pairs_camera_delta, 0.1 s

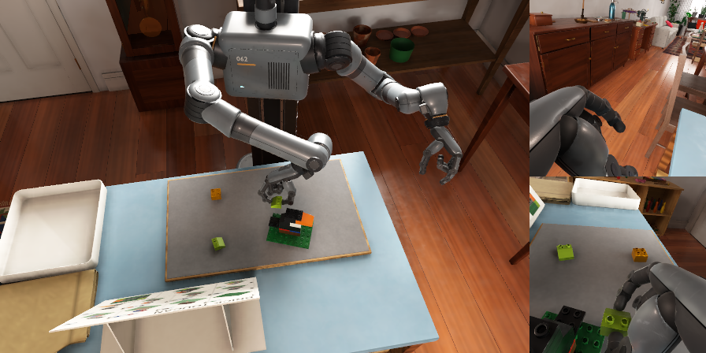R 36 81 1150, -5 89 46, -94 -19 27, 14, tips 17 25 108, 26 66 110, 6 45 64, -14 43 57. L 480 -5 1068, -37 89 27, -80 -45 38, 26, tips 17 -17 123, 26 -76 125, 6 -44 75, -13 -40 67. Base. Camera 1029, -3 -60 -80

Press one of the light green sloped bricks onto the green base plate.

R: position x=+4 y=+12 z=+5 rotation rx=+0.1 ry=+2.4 rz=+3.2 grip=-14 thumb thumb_x=+1 thumb_y=+6 thumb_z=-2 index index_x=-1 index_y=-9 index_z=-5 middle middle_x=+0 middle_y=+0 middle_z=+0 ring ring_x=+0 ring_y=+0 ring_z=+0 | L: position x=+0 y=+0 z=+0 grip=-1 thumb thumb_x=+0 thumb_y=+0 thumb_z=+0 index index_x=+0 index_y=+0 index_z=+0 middle middle_x=+0 middle_y=+0 middle_z=-1 ring ring_x=+0 ring_y=+0 ring_z=+0 | base forward=+0 left=+0 turn_left=+0.0
